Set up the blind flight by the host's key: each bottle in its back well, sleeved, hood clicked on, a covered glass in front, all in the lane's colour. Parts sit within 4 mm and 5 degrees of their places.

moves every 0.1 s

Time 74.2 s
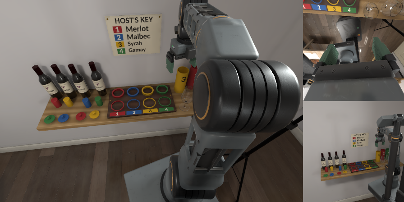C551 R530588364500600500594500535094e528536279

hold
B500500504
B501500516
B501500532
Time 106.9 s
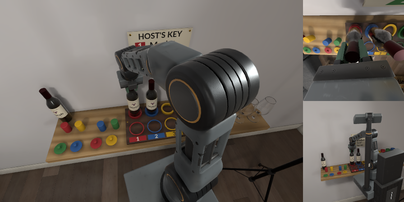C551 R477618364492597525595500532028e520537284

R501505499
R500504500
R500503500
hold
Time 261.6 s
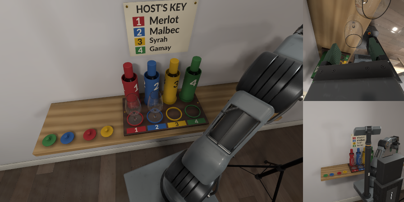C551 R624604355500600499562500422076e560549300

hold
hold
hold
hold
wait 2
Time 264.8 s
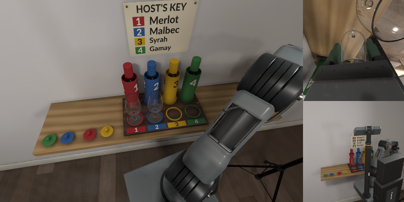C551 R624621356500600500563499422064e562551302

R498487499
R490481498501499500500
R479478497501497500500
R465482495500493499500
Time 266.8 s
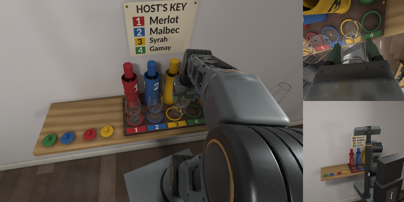C551 R531611343500599515600500505064e526538254

R487509499500499500500
R495506501
R499502500
hold
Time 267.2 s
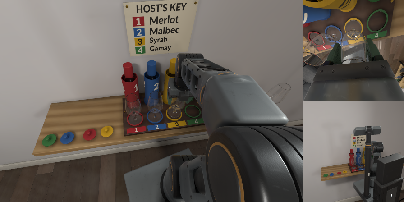C551 R528614342500599515600499506064e527538255

hold
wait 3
R500502500501500500500
R500504500
R500505500
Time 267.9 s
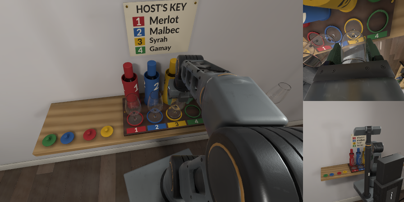C551 R528615342500599516600499506064e527538255

R500505500
R500503498
R500501496499500500500
R500501500495500500500
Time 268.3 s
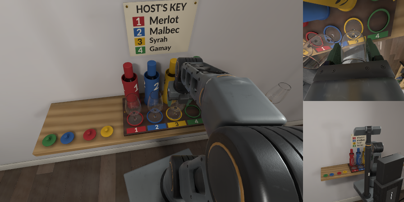C551 R528616342500599515600500506064e527538255

R500503507491500500500
R500504511490500499500
R499504510491500499500
R499503505494500500500
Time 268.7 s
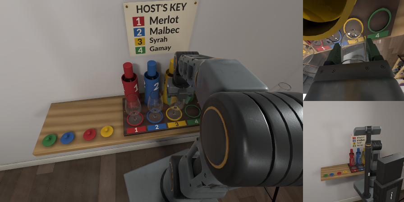C551 R528618345500600502600500506064e527536266

hold
R500501499
hold
hold
R500501500500500500513
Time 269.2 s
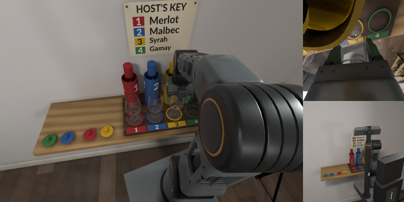C551 R528618346500600500600500506064e527536268

hold
hold
R500501499
hold
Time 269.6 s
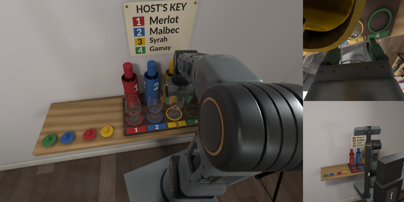C551 R528618346500600499600500506077e527536268

hold
hold
hold
R500493500
R500485500
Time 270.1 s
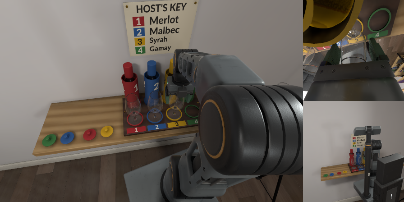C551 R528616346500600500600500506077e527536267

R500475500
R501467500
R507465501
R515469502
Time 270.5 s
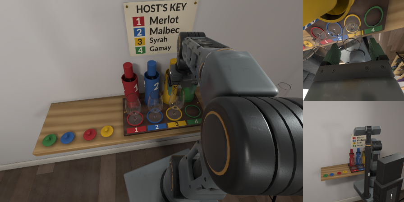C551 R530602346500600500600500506077e527536263

R530478504500502500500
R544488505500504500500
R550496505499507500500
R552500505500508500500
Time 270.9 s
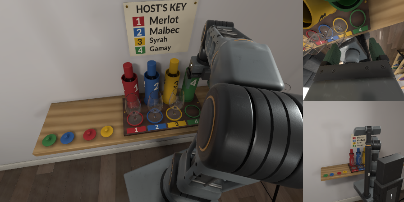C551 R549597347499600499600501498077e526536266

R553502506500509499500
R552502506500509499500
R552503506500509499500
R553503505500510499500
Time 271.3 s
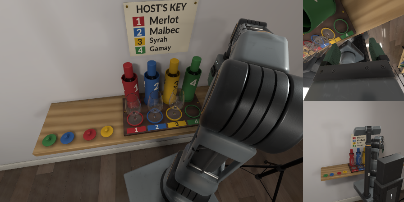C551 R572598349500600499599500485077e530536276

R553503506500510499500
R552502506500509499500
R552502506500509499500
R552503506500510500500
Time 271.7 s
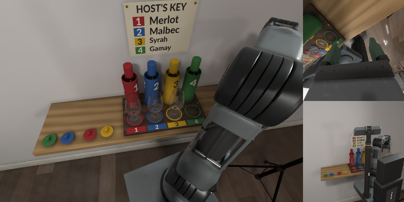C551 R595598352500600499596500471077e540538286

R552503506500510500500
R552503506501509499500
R552503506501509499500
R553503506500509499500
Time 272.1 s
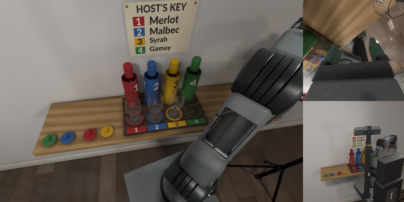C551 R618599354500600500590500457077e553545296

R553503506500509499500
R551503506500507499500
R548505506500505500500
R542508506500504500500
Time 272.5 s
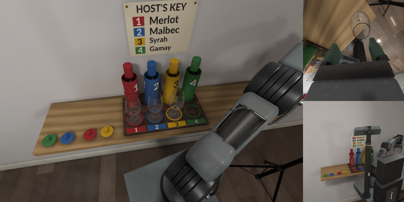C551 R637600355500600500586500449077e571558305

R528510504
R514511501
R504507501
R501503501
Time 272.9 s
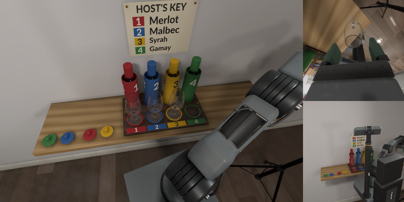C551 R645603356500600500585500448077e577567308

hold
hold
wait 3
R500505500
R500511500
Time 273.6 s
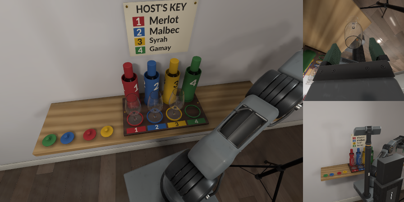C551 R646604356500600500585500448077e577566308

R500520500
R500528500
R500528500
R499523500
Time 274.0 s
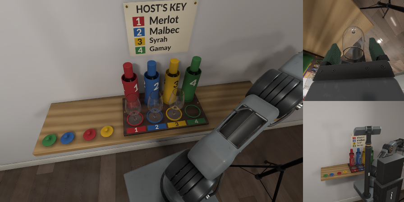C551 R646615356500600500585500448077e577566307

R499517500
R500512500
R500506500
R500502500
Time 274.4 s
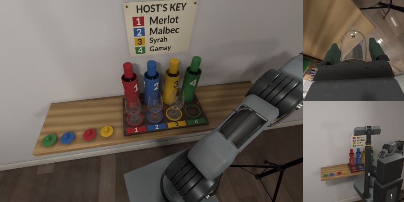C551 R645621356500600500585500448077e577566307

hold
R500500500500500500460
R500499500500500500460
R500499500500500500460
hold
R500500500500500500460
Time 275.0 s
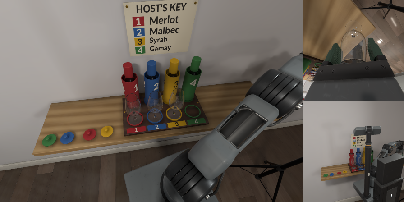C551 R646621356500600500585500448067e577566307

R500500500500500500460
R500500500500500500490
R500500500500500500490
R500500500500500500490
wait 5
R500494500
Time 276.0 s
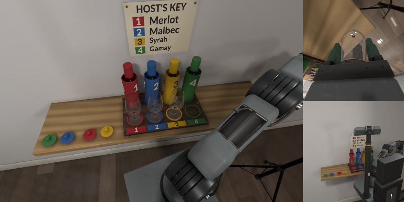C551 R646621356500600500585500448063e577566308

R498488499
R488485498
R476485497500498500500
R463489496501496499500
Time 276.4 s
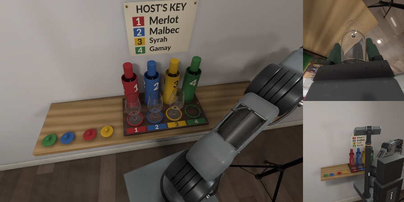C551 R638615356501600500586500450063e572560305

R454494494502494499500
R449495493502492499500
R449496493502491499500
R449497493502490500500
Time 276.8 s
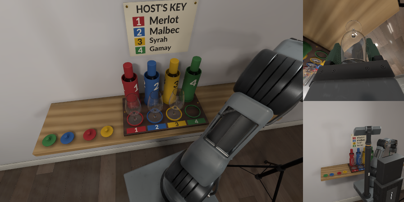C551 R616613353503600504592499461063e556546297

R449497494502490500500
R449496494503490499500
R449496494503490500500
R449496493503490500500
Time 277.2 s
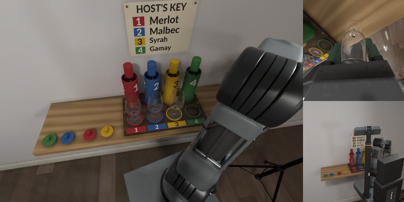C551 R593612350503600509597500475063e541539286

R449497494502490500500
R449496494502490500500
R449496494503490500500
R449496494503491500500
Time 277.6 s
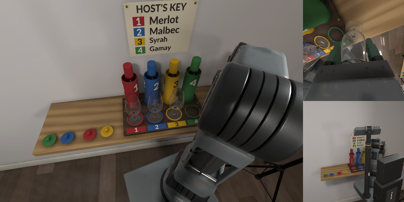C551 R570611348502599514600499490063e529536274

R450497494502492501500
R457500495501495501500
R466502496501497501500
R478506498
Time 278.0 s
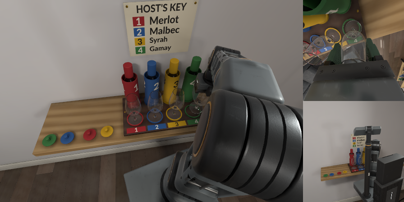C551 R553612346501599516600500497063e524536263

R489508499
R496505500500500500500
hold
hold
hold
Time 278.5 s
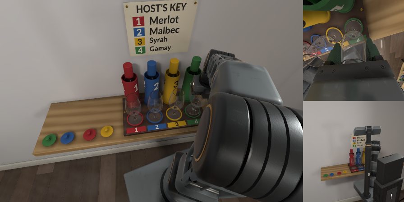C551 R551614346501599516600500497063e524536262

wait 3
R500502501
R500505502
R499506501
R500505500
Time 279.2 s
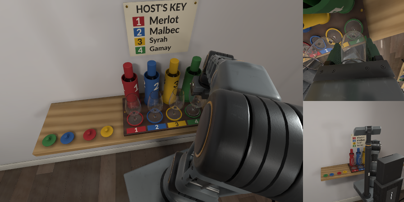C551 R551615346501599516600500497063e525536263

R500503497500499500500
R500501496498499500500
R500501501495500500500
R500503507491500500500
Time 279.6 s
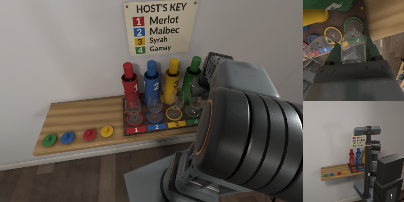C551 R551616345501599514600500498063e525536265

R500505510489500500500
R500504510491500501500
R500503506495500500500
R500502502498500500500
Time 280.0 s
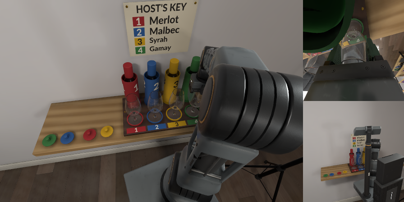C551 R551618349500600499600500498063e528536275

hold
hold
R500502500
hold
R500503500500500500514
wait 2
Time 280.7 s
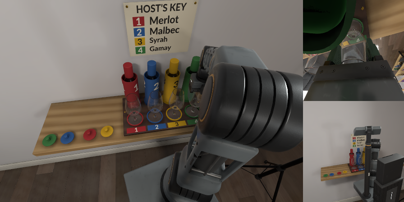C551 R551618349500600499600500498065e529536275

hold
hold
R500499500
hold
hold
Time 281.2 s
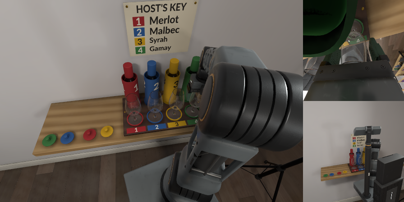C551 R551618349500600499600500498077e529536275

hold
R500493500
R500485500
R500473500
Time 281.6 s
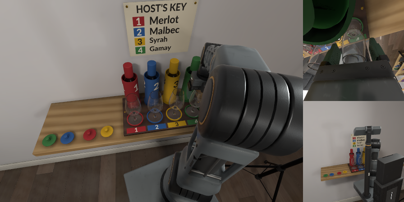C551 R551613349500600499600500498077e528536274

R499464499
R493460498
R483463496500499500500
R469473492500497500500
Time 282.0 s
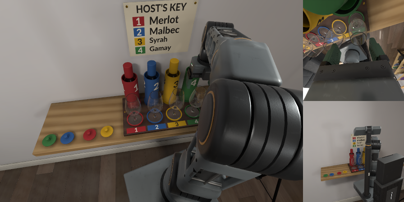C551 R546597348500600499600500499077e526536268

R457484488500496500500
R450494487500493500500
R448500487500491501460
R448503487499490501460
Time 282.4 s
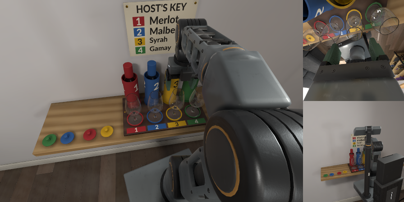C551 R524594342501600499599500510077e528537259

R448504487500490500460
R447505486500489501500
R448504486500489501500
R448504487500490501500
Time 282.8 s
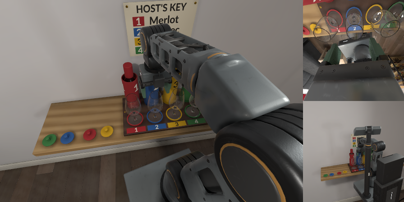C551 R501596337501600500596499526077e532537259

R447504487500490501500
R447504487500489501500
R448504487500489501460
R448504487500490501500
